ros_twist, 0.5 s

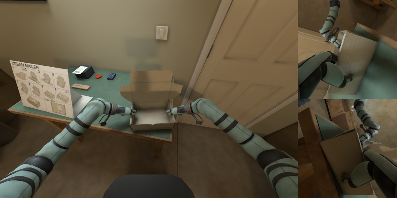R 495 -136 26, 40 25 -88, -13 97 21, 6, tips 10 31 103, 18 49 105, 4 50 104. L 486 107 40, 41 -24 -88, 8 97 -23, 4, tips 12 -37 101, 18 -53 105, 3 -53 105. Base. Head 0 40. Camera 146 0 555, 67 0 -74, 0 -100 0

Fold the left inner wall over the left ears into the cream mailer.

right_twist: {linear: {x: 0.000, y: 0.000, z: 0.000}, angular: {x: 0.00, y: 0.00, z: 0.00}}
right_gripper: {position: 0.000}
right_thumb: {thumb_x: 0.000, thumb_y: 0.000, thumb_z: 0.000}
right_index: {index_x: 0.000, index_y: 0.000, index_z: 0.000}
right_middle: {middle_x: 0.000, middle_y: 0.000, middle_z: 0.000}
left_twist: {linear: {x: 0.000, y: -0.001, z: -0.009}, angular: {x: 0.00, y: 0.00, z: 0.01}}
left_gripper: {position: 0.000}
left_thumb: {thumb_x: -0.001, thumb_y: 0.012, thumb_z: 0.006}
left_index: {index_x: 0.000, index_y: -0.009, index_z: 0.004}
left_middle: {middle_x: -0.001, middle_y: -0.006, middle_z: 0.002}
cmd_vel: {linear: {x: 0.000, y: 0.000}, angular: {z: 0.000}}
head: {pan: 0.00, tilt: 0.00}
